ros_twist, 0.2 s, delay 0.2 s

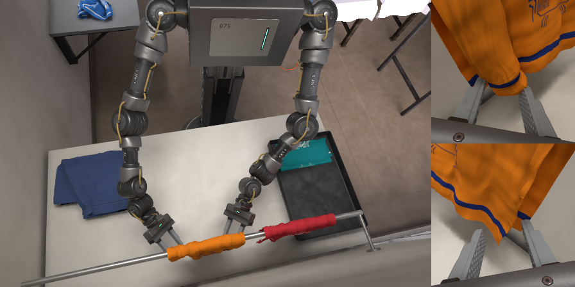R 757 -251 958, 74 59 -33, 67 -57 47, 46. L 731 -38 953, 85 -39 -36, -52 -73 -45, 43. Base. Camera 824 -180 2089, -40 9 -91, 6 100 7

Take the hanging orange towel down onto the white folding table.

right_twist: {linear: {x: -0.004, y: 0.034, z: -0.017}, angular: {x: 0.00, y: 0.00, z: 0.00}}
right_gripper: {position: 0.046}
left_twist: {linear: {x: 0.002, y: -0.002, z: 0.003}, angular: {x: 0.00, y: 0.00, z: 0.00}}
left_gripper: {position: 0.046}
cmd_vel: {linear: {x: 0.000, y: 0.000}, angular: {z: 0.00}}
